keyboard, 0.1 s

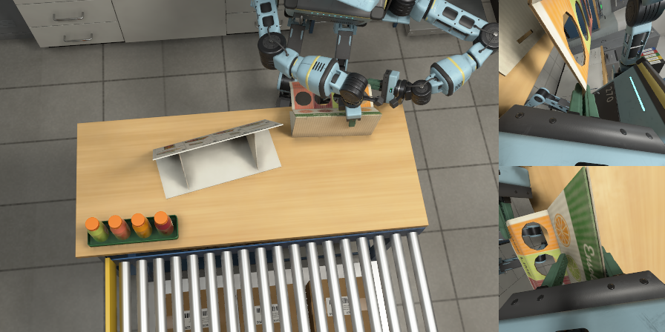R 381 1778 888, 14 99 3, 4 2 -100, 57. L 447 1833 1050, -91 26 34, -3 -83 56, 2. Base. Camera 1897, 2 93 37, 100 -2 0

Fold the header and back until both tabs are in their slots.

R> f2 s2 x10 L> d1 f3 s6 k4 x2
